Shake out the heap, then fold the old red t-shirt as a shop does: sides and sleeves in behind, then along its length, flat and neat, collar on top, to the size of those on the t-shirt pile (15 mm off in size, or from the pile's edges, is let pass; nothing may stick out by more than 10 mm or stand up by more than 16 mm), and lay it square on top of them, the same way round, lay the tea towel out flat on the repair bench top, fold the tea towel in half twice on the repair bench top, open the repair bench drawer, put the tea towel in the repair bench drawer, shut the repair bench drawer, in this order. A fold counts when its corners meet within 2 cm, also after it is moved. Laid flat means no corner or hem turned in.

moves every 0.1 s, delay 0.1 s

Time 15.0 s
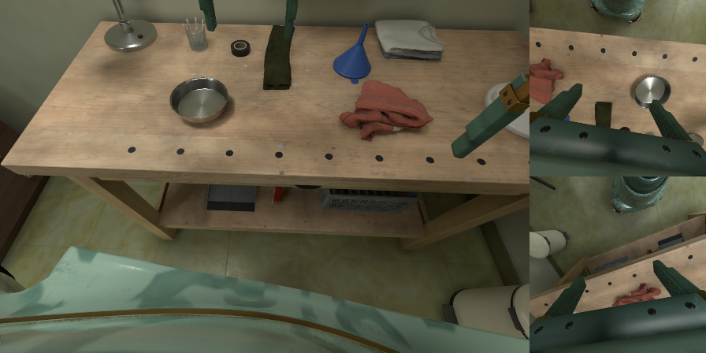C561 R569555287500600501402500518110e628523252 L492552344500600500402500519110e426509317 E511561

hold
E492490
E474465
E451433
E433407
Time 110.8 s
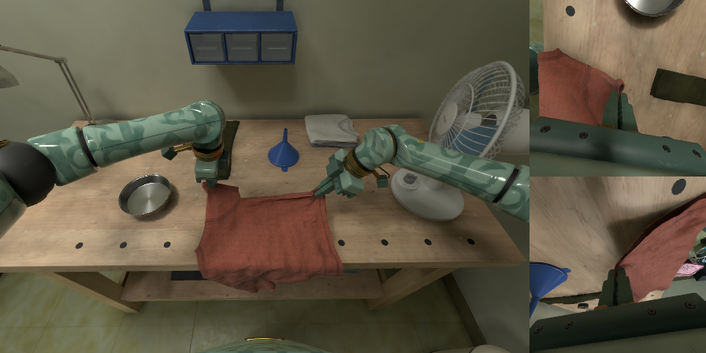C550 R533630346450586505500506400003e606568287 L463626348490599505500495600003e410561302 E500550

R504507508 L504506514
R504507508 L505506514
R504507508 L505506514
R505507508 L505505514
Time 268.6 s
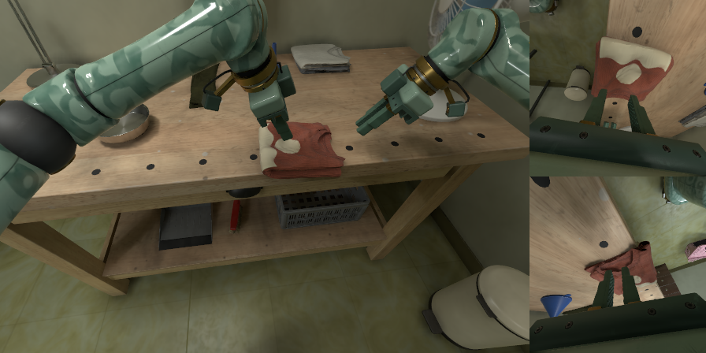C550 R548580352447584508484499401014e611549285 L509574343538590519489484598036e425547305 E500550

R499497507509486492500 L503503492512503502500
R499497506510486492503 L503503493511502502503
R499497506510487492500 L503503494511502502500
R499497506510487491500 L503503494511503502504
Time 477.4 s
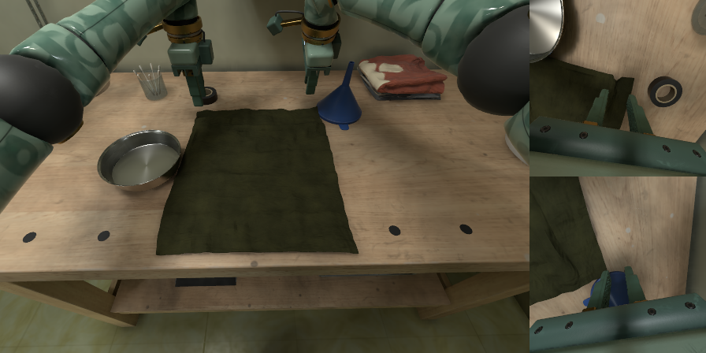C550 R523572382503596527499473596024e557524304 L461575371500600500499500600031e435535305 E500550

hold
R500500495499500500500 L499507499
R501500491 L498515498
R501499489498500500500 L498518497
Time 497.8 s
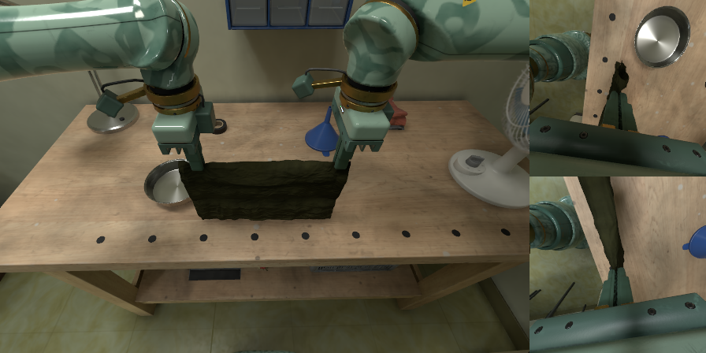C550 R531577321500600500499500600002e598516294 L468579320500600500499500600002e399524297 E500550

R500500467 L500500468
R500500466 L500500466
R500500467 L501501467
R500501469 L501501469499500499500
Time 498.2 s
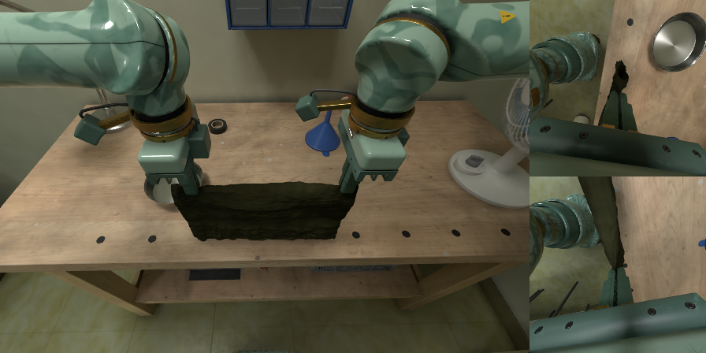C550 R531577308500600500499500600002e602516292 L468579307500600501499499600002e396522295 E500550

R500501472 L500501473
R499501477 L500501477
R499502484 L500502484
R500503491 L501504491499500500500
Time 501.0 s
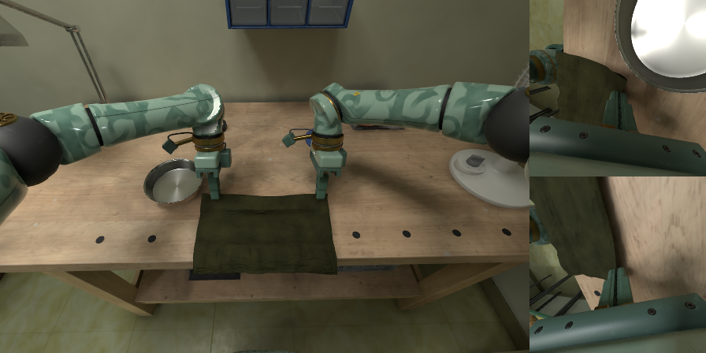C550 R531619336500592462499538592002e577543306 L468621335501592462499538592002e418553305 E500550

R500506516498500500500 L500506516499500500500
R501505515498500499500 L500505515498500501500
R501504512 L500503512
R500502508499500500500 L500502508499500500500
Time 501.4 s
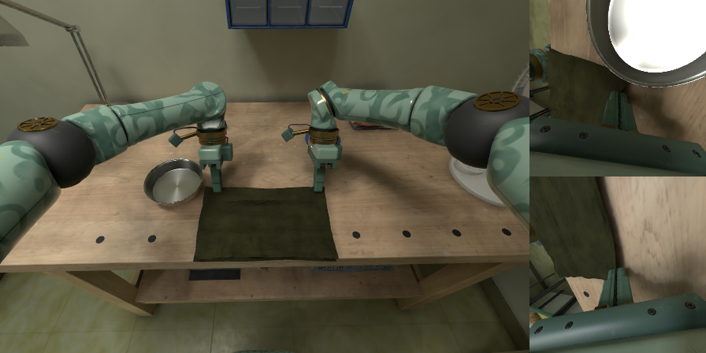C550 R531622343500591458499542591002e567547308 L468623342501591458499542591002e428555306 E500550

hold
hold
L500499500
R500499500
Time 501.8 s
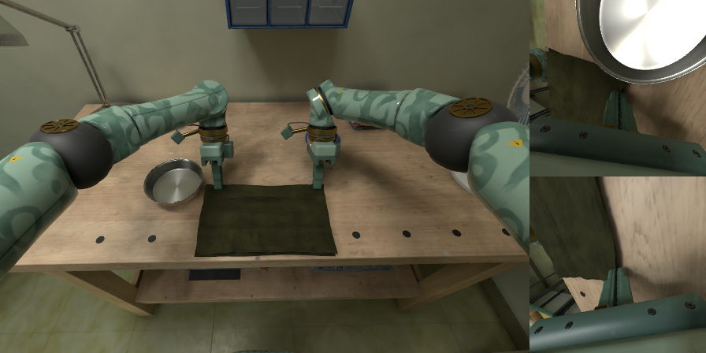C550 R531623345500590457499543590002e563549308 L468624344501590457499543590002e432556306 E500550

hold
hold
R500500500500500500510 L500500500500500500510
R500500500500500500506 L500500500500500500507
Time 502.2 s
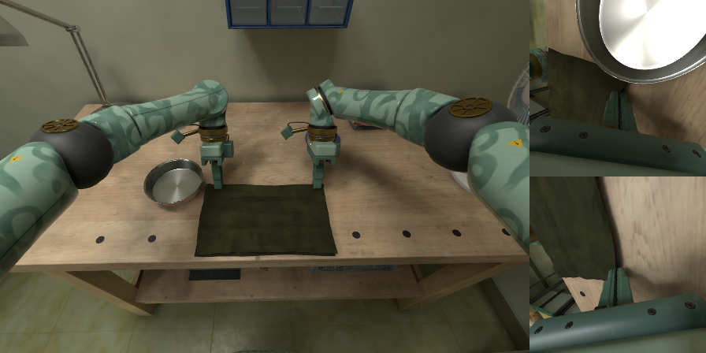C550 R531623345500590457499543590002e563549308 L468624344501591457499543591002e433556306 E500550

R500501501 L500500500
R500501501501499499500 L500500500500500500504
R500500501501499499505 L500500501
R500499501500500500510 L500500501501500501504
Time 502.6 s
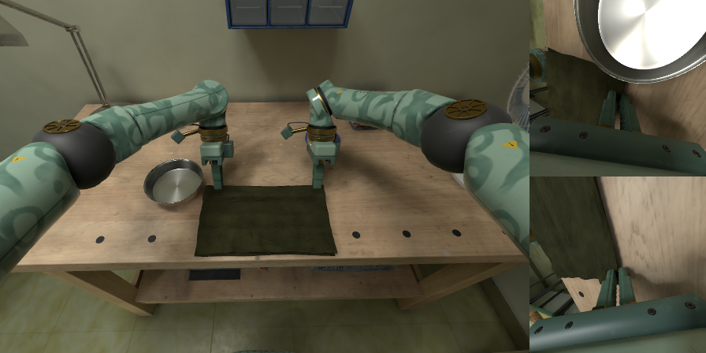C550 R531623346501591458499542591006e562549308 L468624345501590457499543590012e433556306 E500550

R500499501 L500499501
R500498501 L499498501500500500500
R500496502 L500496502
R500494504500500500511 L500494504
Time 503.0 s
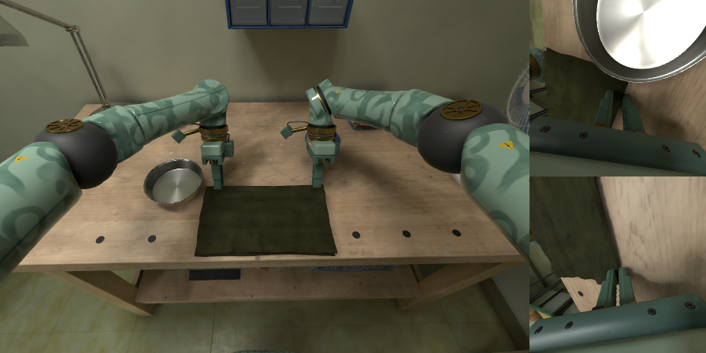C550 R531623346501591458499542591006e561550308 L467624345500591458499542591016e434556307 E500550

R500492506 L500492506
R500490507 L500490507
R500490507 L500490506
R500492505 L500492504
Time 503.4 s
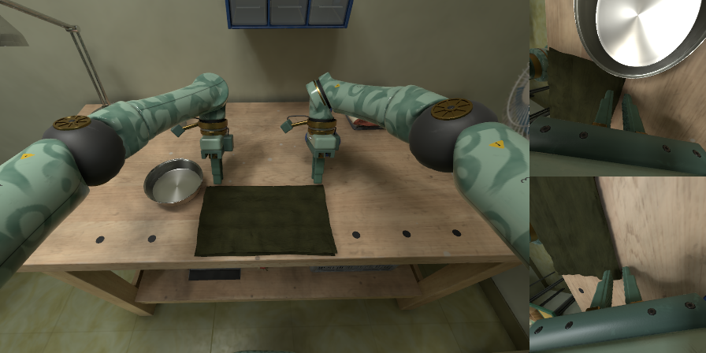C550 R531620349501590457499543590017e557549308 L467621348500591458499542591016e438555307 E500550

R500495502 L500495502
hold
L500500500
hold
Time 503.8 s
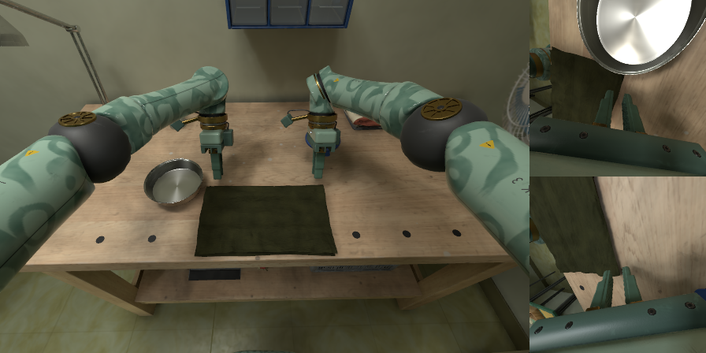C550 R531618351501591458499542591017e555549308 L468619349500591458499542591016e440554307 E500550

hold
R499497499501504499503 L500496497501497501503
R498494499502508498504 L501493493502492502506
R497490499503512497500 L502489489503488502500
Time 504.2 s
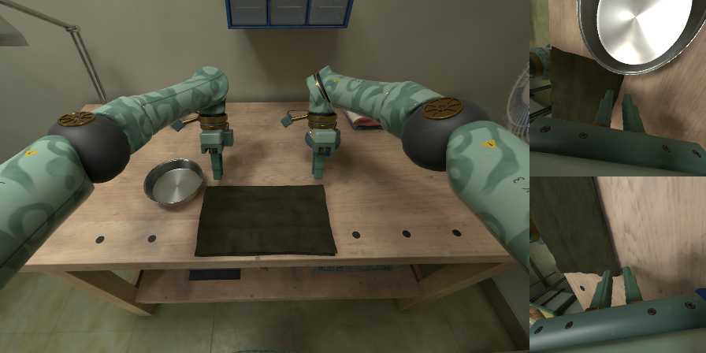C550 R531617350500591458501542591020e556548308 L468619349500591458497542591019e438553307 E500550

R494488499504515497503 L503486486504485502500
R493488498504517496500 L503485485504483503500
R493489498504517496500 L504487484503482503505
R493490498504517496500 L505488484503482503500
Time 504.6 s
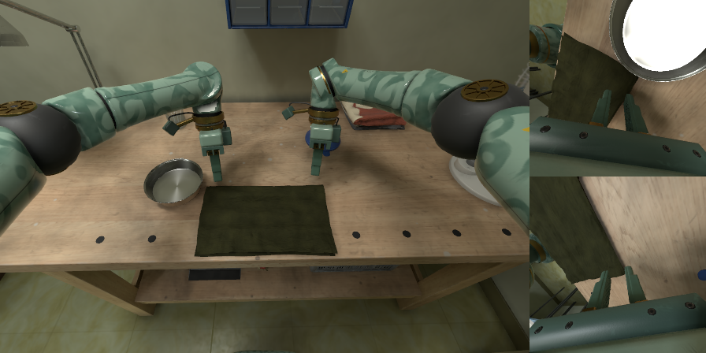C550 R529613350497593463523537590024e563543309 L469613344505593464476536590022e423549307 E500550

R492491498504517496505 L506490484504483503500
R491493498503517497500 L506492484504483503500
R491496498503517497500 L506494484503483503504
R491498497504517496500 L507497484503483503500
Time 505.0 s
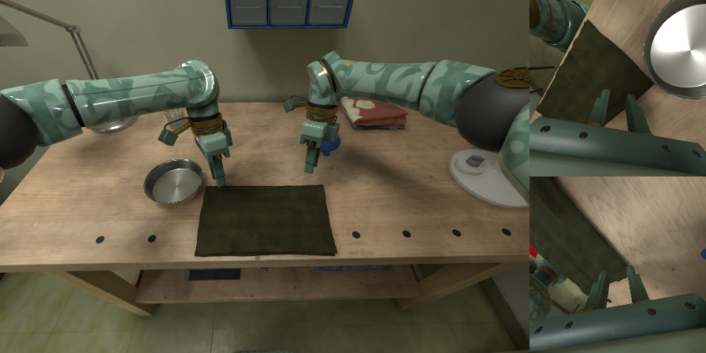C550 R525609350494595469547530583029e569540308 L471609337509596472452529583027e413544305 E500550

R491499497504517496504 L507499484504483503500
R489499497504517496500 L508500484504483503500e494489498
R487500497504517496500 L510500484504483503503
R487501497504517496500 L512500484504484503500
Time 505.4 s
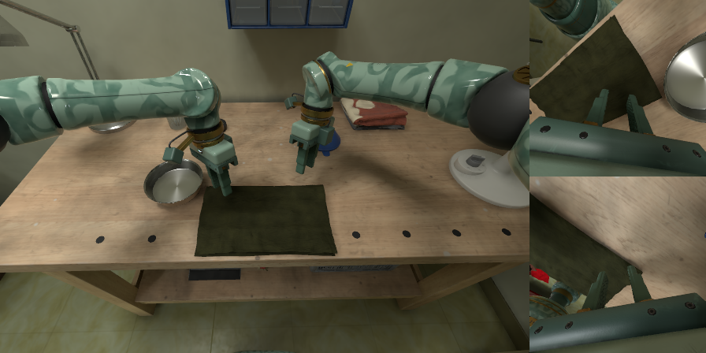C550 R521609348492597477568522570033e571539308 L474609330510597480430521569031e408540303 E500550

R486501496503517496503 L513501483503484503500
R484501496503517497500 L514500483503483504500
R483501496504517497500 L515501483504483504504
R483501495504517496500 L517502483504483503500
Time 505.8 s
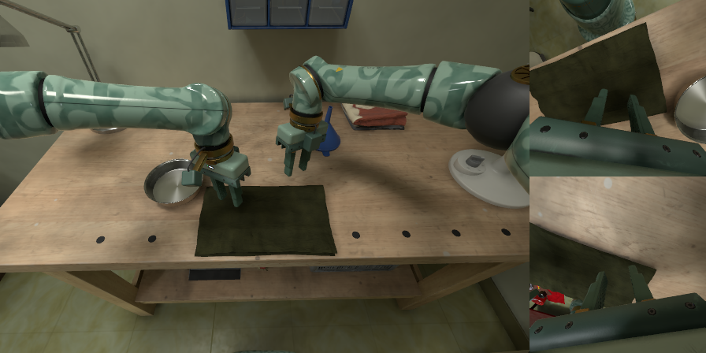C550 R516610347493598483583515553036e570539308 L479610324509599487416515553034e410536304 E500550

R482502495504516496503 L518503483504483503500
R481503495504516496500 L518504483504483503500
R480504494504517496500 L520505482504483503503
R480505494504517496500 L521505482504483503500
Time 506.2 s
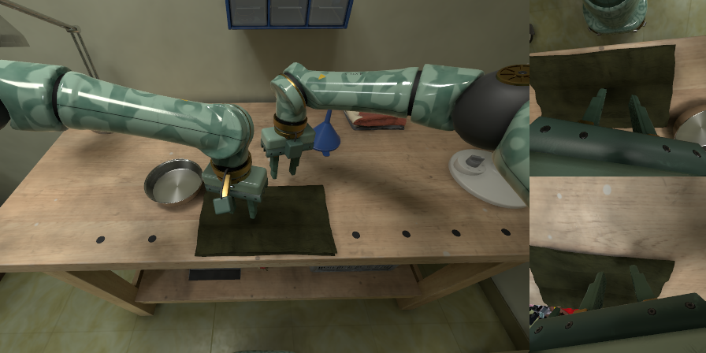C550 R508611346495599490595508531039e566540308 L486611317506600495405507530038e417532306 E500550

R479505494503516496503 L521506482504483503500
R483504495503513497500 L517506486503486503500
R488504496502510498500 L512505490502491502500
R494502498 L507502494501495501500
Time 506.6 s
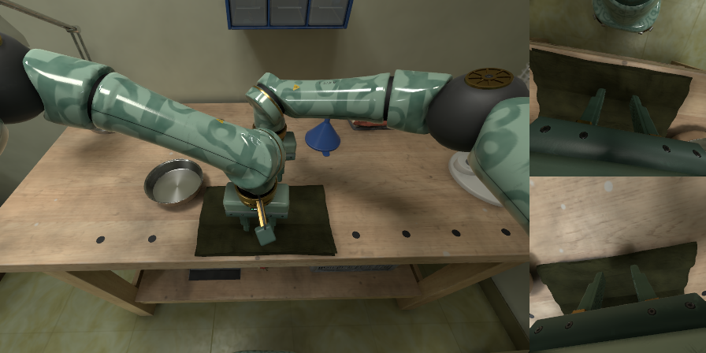C550 R498613343500600496600500506042e559541309 L496614309501600503400501503041e429529308 E500550

R498500499
hold
hold
R500502499501500500500 L501503498
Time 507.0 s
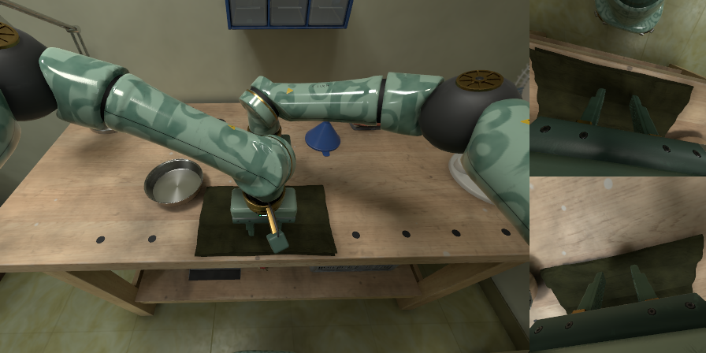C550 R497614342501600497600499501042e558541309 L498615307500600504400500499041e432529308 E500550

R500506499 L501506497500500500503
R501509498 L501510496499500500500
R501511498501500501500 L501512496
R500513498 L501513497499500499500
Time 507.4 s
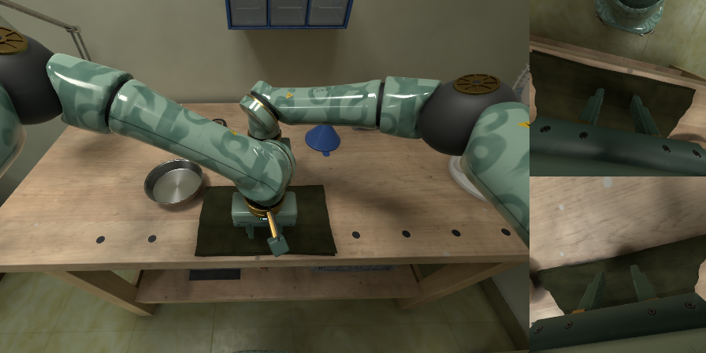C550 R497616342501600497600499501042e558543309 L498617306500600503400500499044e433531308 E500550

R500513499501500500500 L501513497
R500512499502500500500 L500513499499501500500
R500511499 L499512499
R500509500 L500509500499500500500
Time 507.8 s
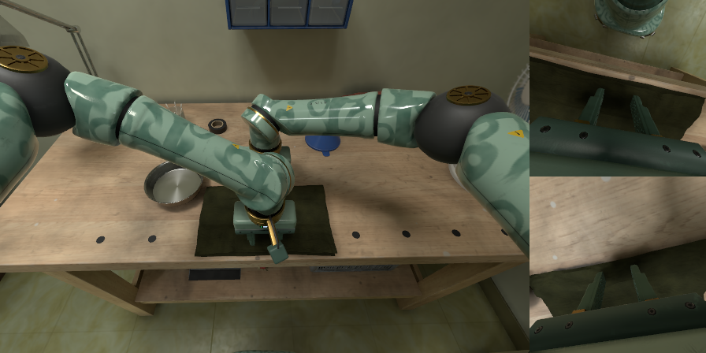C550 R497622342500600499600500501042e558546308 L498623305500600501400500499044e433535309 E500550

R500506500501500500500 L500507500
R500503499
hold
L501499499
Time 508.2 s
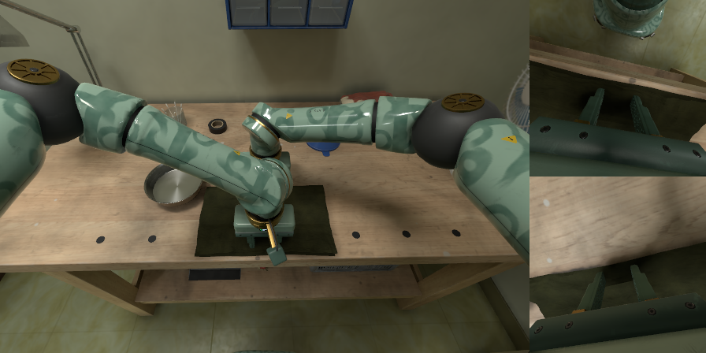C550 R497625342500600501600500501042e558548308 L498627305500600500400500500044e434538309 E500550

hold
hold
R500501500 L500501500
hold
R500502499 L500502499
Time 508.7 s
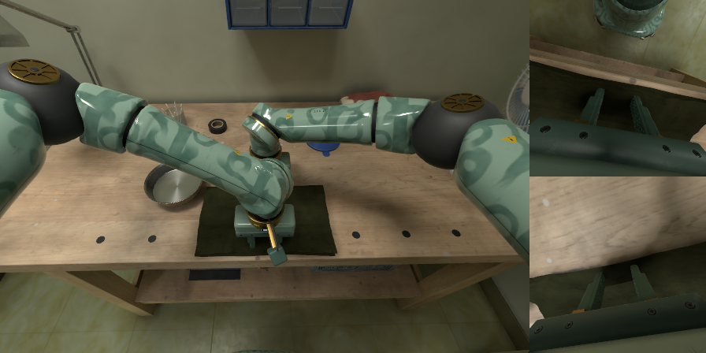C550 R497625342500600501600500501042e558548308 L498627306500600500400500499044e434538309 E500550

R500502499 L500502499
R500502500 L500502500
R500503500 L500503500
hold
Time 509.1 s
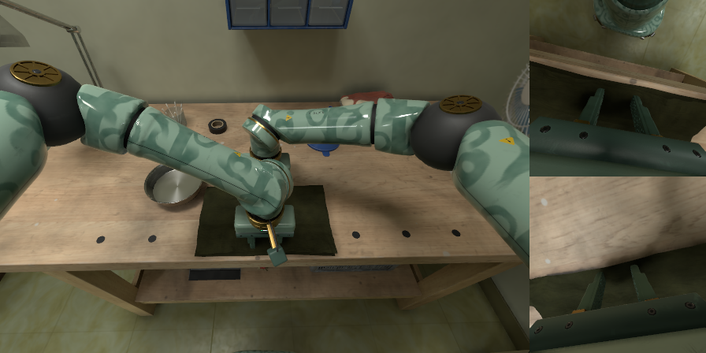C550 R497626342500600501600500501042e558548308 L498627306500600500400500499044e434538309 E500550

L500502499
R500502500
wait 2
R500502500500500500492 L500502500500500500490
L500502500500500500490
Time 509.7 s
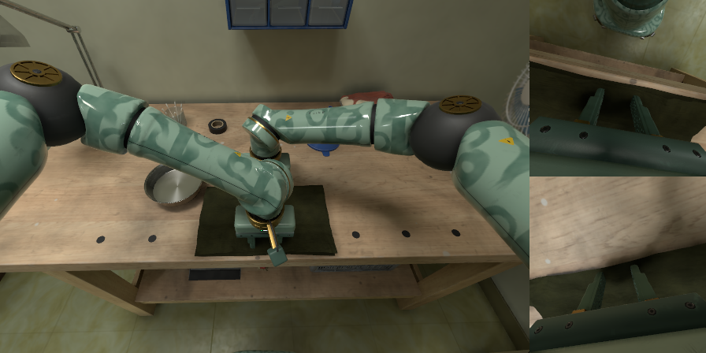C550 R497626342500600501600500501042e558549308 L498627306500600500400500500039e434538309 E500550

hold
hold
hold
hold
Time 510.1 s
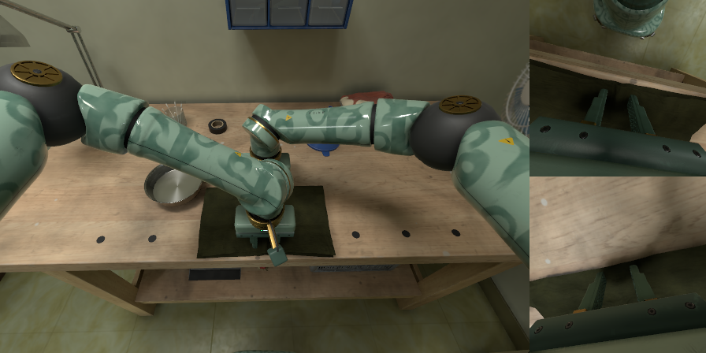C550 R497626342500600501600500501035e558549308 L498627306500600500400500500034e434538309 E500550

L499501500500500500503
hold
R500502499500500500493 L500502500500500500490
L500502500500500500490
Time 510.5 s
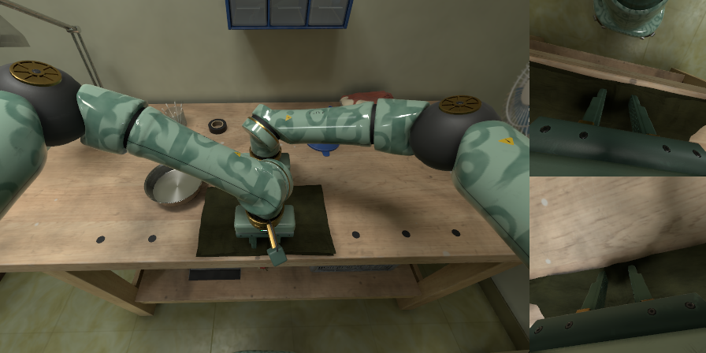C550 R497626342500600501600500501028e558549308 L498627306500600500400500500037e434538309 E500550

hold
hold
R500502500500500499494 L499502500500500500494
hold
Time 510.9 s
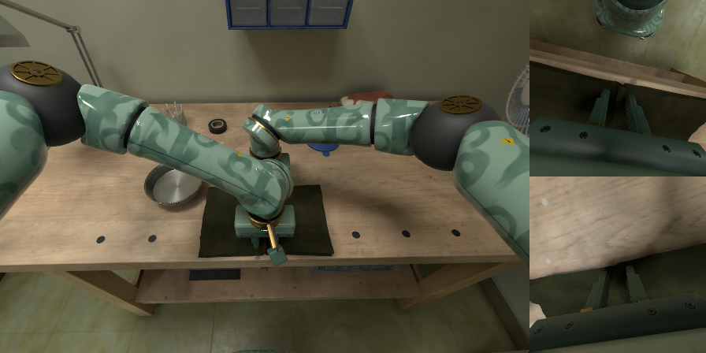C550 R497626342500600501600500501022e558549308 L498627306500600500400500500024e434538309 E500550

R501502500500500500500
hold
R501502500500500500494 L500502499500499500494
hold
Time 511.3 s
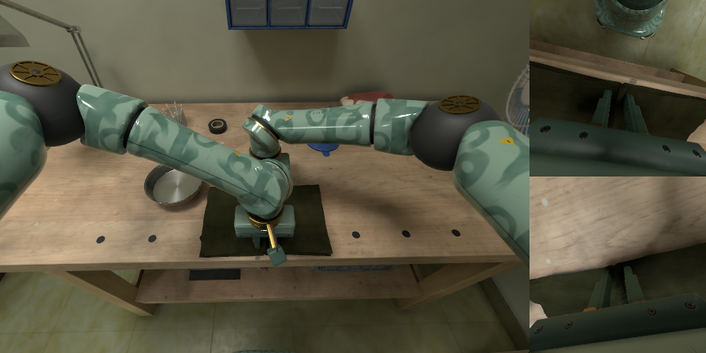C550 R497626342500600501600500501016e558549308 L498627306500600500400500500016e434539309 E500550

hold
hold
R500502500500500500494 L500502500500501500494
hold
hold
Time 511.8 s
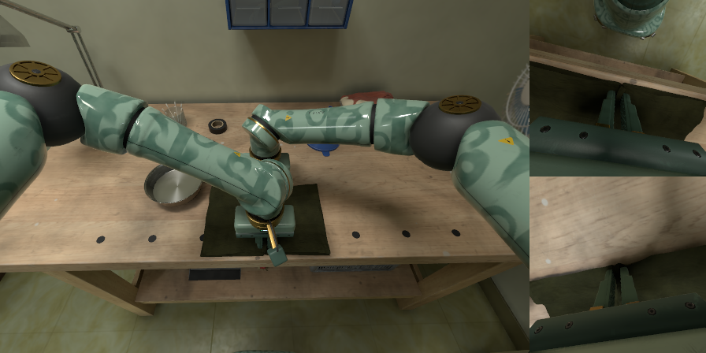C550 R497626342500600501600500501011e558549308 L498627306501600500400501499011e434538309 E500550

hold
R501503499500500500496 L499502500500499500496
hold
R501502500 L500503500500500501503
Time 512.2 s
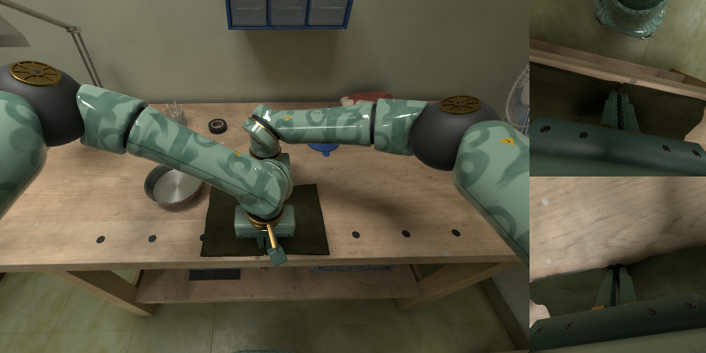C550 R497626342499600501600501501008e558549308 L498627306501600500400501499005e434538309 E500550

L500502500
L499502500500500500495
hold
hold
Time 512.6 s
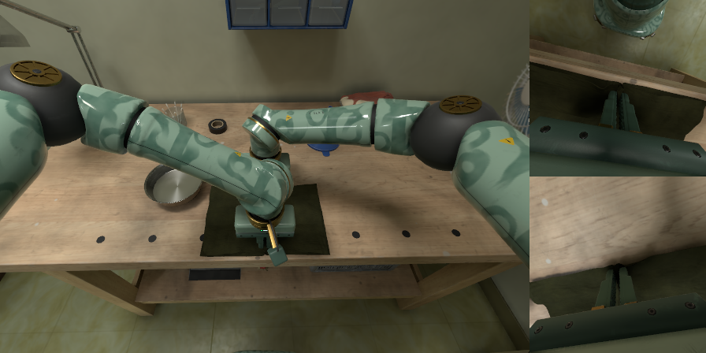C550 R497626342499600501600501501008e558549308 L498627306500600500400500499006e434538309 E500550

hold
hold
hold
hold
hold
hold
hold
hold
L500503500
hold
L500502500
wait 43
R501501499 L500501500
R501499499499500499500 L500499500
R501497500 L500496499
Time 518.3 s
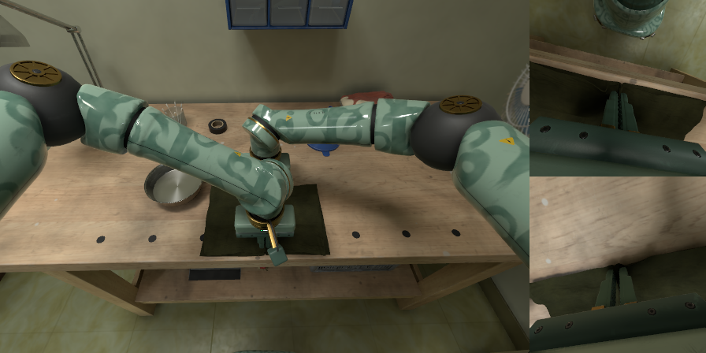C550 R497626342499600501600501501008e558548308 L498627306500600500400500499003e434538309 E500550

R500494500 L499493499
R499491499 L499491500
R499488500 L499489500
R499487501 L499488500
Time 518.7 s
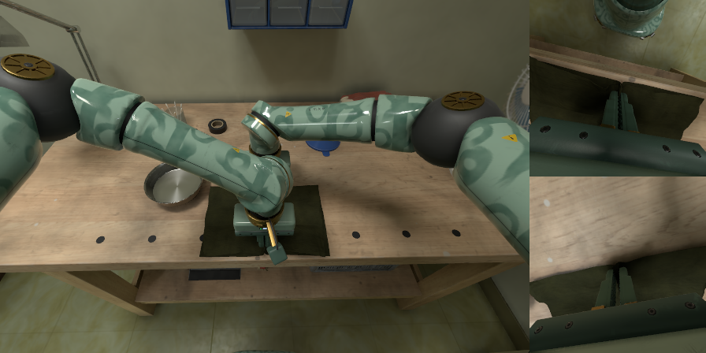C550 R497624342500600500600500501008e558547308 L498625306500600500400500499003e433536309 E500550

R499489501 L499489501500500501500
R499491501 L499491501
L500495500
R500498500
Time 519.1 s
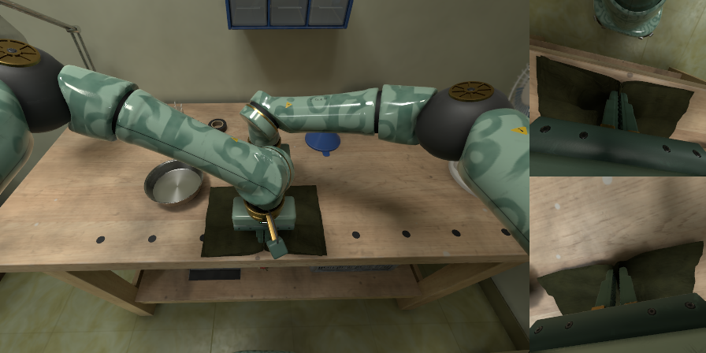C550 R496619342500600500600500501008e558544309 L498620306500600500400500499003e433533309 E500550

hold
hold
R500493500 L500493500
R499486500 L499486501
R497478501 L497479501
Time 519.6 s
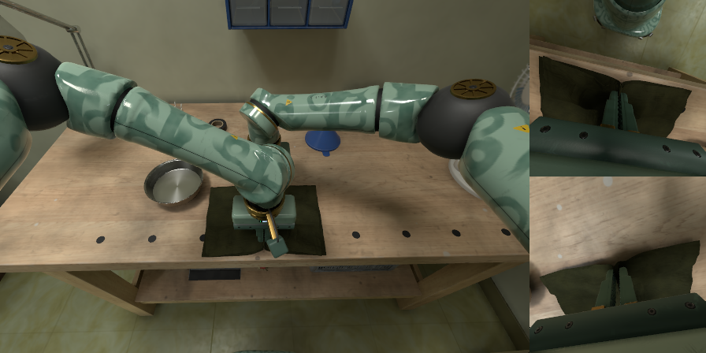C550 R496618342500600500600500501008e558543309 L498619306500600500400500499003e433532308 E500550

R495474501 L496474501499500500500
R494472501 L494472501
R493472501 L493472500
R491473501 L492473500500500500500
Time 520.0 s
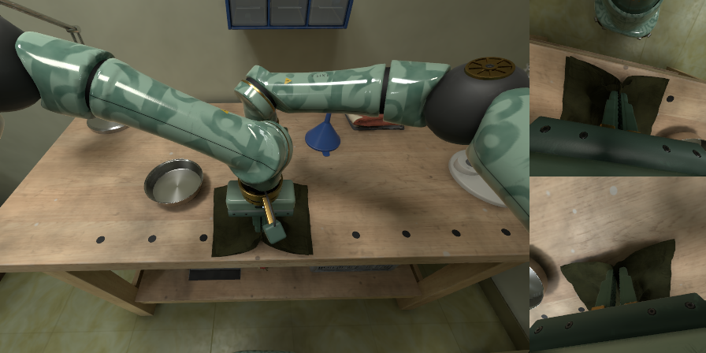C550 R495607343500600500600500501008e557537309 L496608307500600500400500499003e429524307 E500550

R489474500 L490474500
R487473500 L487474500
R485474500 L484475500500500500500
R481478500 L482478499
